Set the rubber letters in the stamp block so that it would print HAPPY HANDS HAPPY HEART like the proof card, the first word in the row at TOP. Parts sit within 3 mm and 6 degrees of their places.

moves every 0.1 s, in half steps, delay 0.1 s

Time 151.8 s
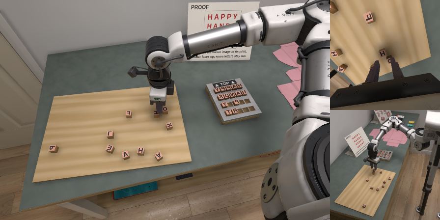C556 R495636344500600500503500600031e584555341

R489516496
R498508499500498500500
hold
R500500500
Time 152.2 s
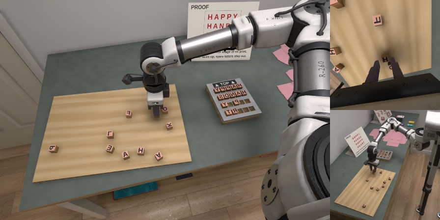C556 R492639343500600500493500600031e580557343

hold
R500500500
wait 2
R500508500
R500516500
R499522502
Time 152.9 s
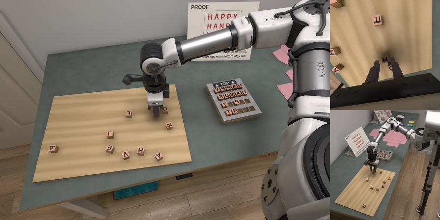C556 R492640343500600500493500600031e580557343

R501522503
R502518501
R500512500
R500508500
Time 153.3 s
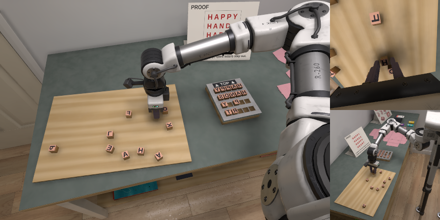C556 R492644343500600500493500600031e580560343

hold
R500502500
R500500500500500500469
hold
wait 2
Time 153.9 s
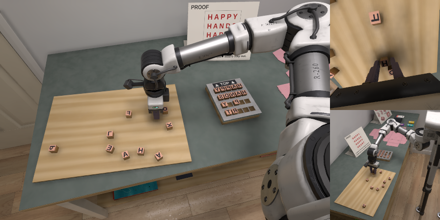C556 R492645343500600500493500600031e580560343

hold
hold
hold
hold
R500484500
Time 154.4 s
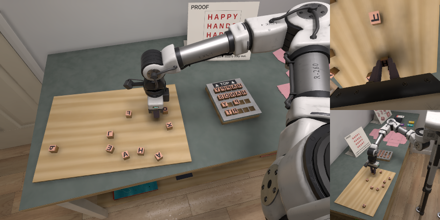C556 R492645344500600500493500600019e580560343

R504464500e510486494
R523446504500494500500e531478486
R547442506500484500500
R579456511500464500500
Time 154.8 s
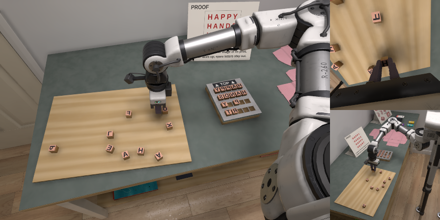C556 R495637344500600500490500600019e582557342

R605478514500446500500
R620494516500434500500
R622498517500430500500
R620500516500428500500
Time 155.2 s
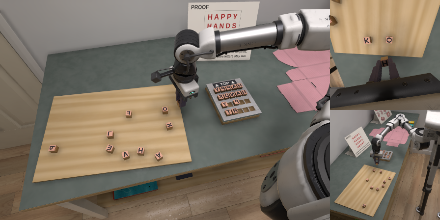C556 R517632347500600500453500588019e602554331

R620500516500428500500
R620500516500428500500
R621500519500430500500
R621502519501430498500
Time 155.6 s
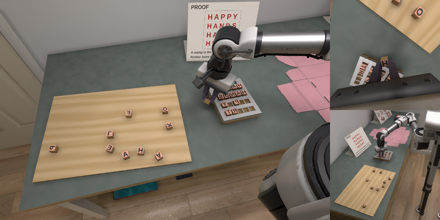C556 R542632351499600500415499553019e621554314

R620502516501428498500
R616502516501428498500
R607504515500430500500
R588508512500438500500
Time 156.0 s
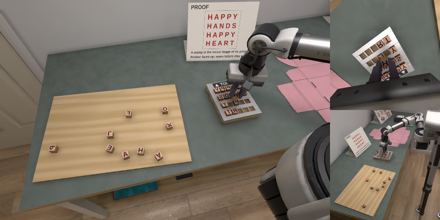C556 R567633355500600500400500506019e632555296

R567512509501452498500
R540512507501472498500
R516510505500488500500
R504506500500496500500
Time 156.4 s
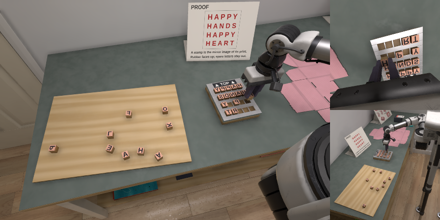C556 R579635357500600500403500477019e636557288

hold
hold
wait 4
R500506500499500497500
R500512500500500496500
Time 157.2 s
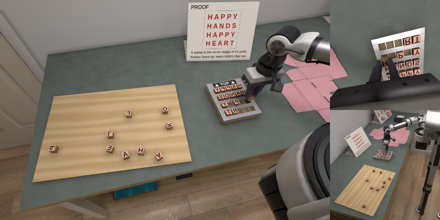C556 R579635357500600500403500476019e636557288

R500514500
R498514499501500498500
R498512499
R500512500
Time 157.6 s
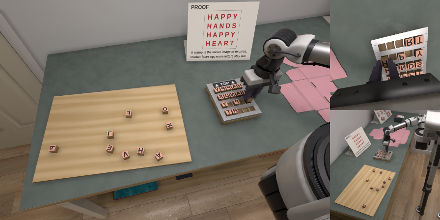C556 R579638357502600500403502476019e636558289

R499512502
R499514502
R500512500
R500510500
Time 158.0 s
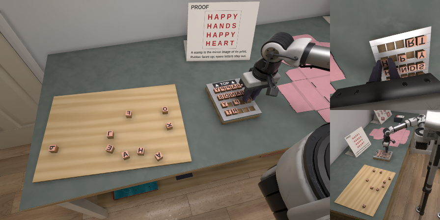C556 R579641357502600500403502476019e636559290

hold
hold
R500502500500500500510
R500502500500500500507
hold
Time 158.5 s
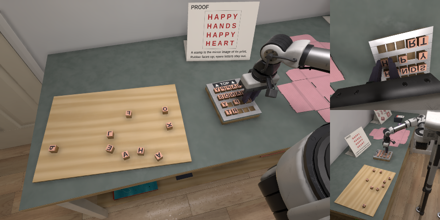C556 R579642357502600500403502476019e636560290

hold
hold
hold
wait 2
R500482500
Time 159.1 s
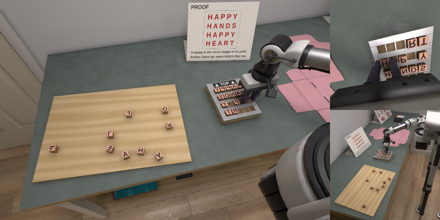C556 R579642357502600500403502476026e636560290

R495464497500502500505
R466458483500506500500e496482502
R431466467500514500500
R403480456500526500500
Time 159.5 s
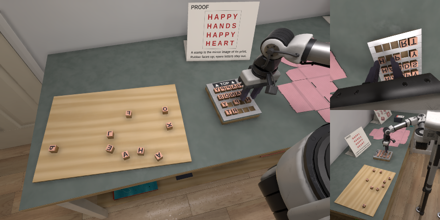C556 R575635354502600501402502479031e636557290

R389492448499536502500
R384498445499542502500
R384498445499544502500
R382500444499544502500
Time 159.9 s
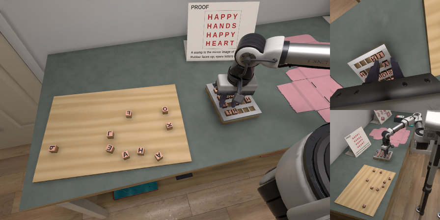C556 R552633343502600500400502505031e631555300

R382500444499546502500
R384500445499546502500e428512592
R384500445501546503500
R383500446501546503500
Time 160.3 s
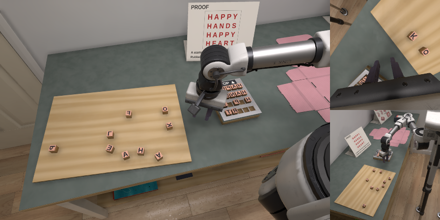C556 R528633332501600500407501536031e618555318

R383500446499546502500
R385500447499546502500
R386500446500546500500
R384500445500546500500
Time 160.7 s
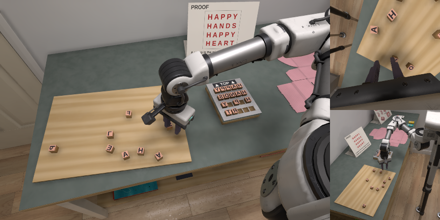C556 R503633320500600500423500564031e594557337

R383500446500546500500
R387504448499544502500
R395508451499542502500
R417518459500532500500
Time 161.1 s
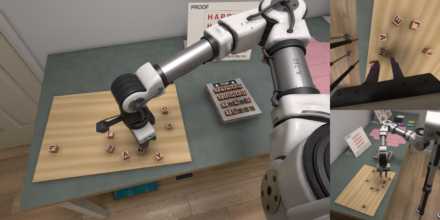C556 R479634308500600500448500585031e564558347

R438526471500522500500
R467524485499512502500
R487516495
R498508499
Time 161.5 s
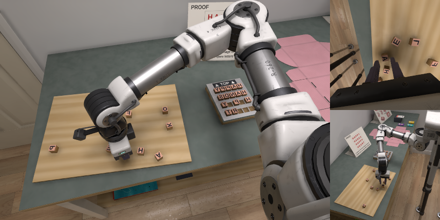C556 R469638303500600500460501592031e546561348

hold
hold
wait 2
R500508500
R499516502
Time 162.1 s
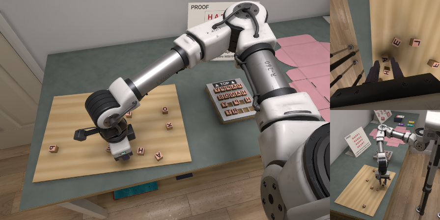C556 R468639303500600500460500592031e546562348

R499522502
R500522500
R500518500
R500512500
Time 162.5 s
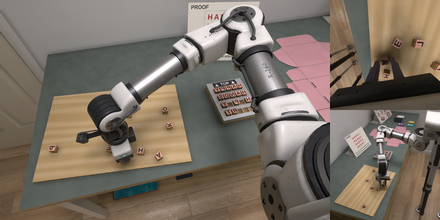C556 R468644303500600500460500592031e545564348

R500508500
hold
R500502500
R500500500500500500469
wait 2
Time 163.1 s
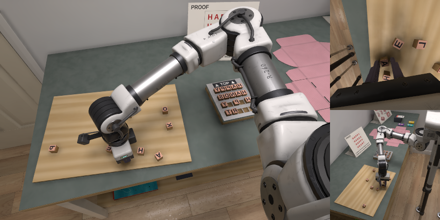C556 R468645303500600500460500592031e545565348

hold
hold
hold
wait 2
R500482500e504496500
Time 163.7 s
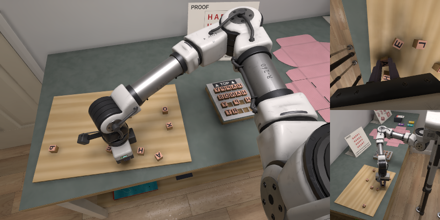C556 R468645303500600500460500592019e545565348

R503464502e512486500
R524446511e532474497
R547442523
R577456538500502500500
